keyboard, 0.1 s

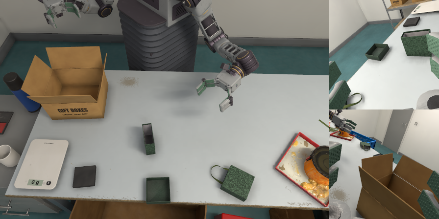R -453 648 963, 63 7 -77, -77 0 -63, 112. L 167 750 567, -72 26 -65, -65 11 76, 112. Camera 968, -1 82 57, 100 1 0

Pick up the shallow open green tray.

L> a8 f6 s20 i2 q3 l1
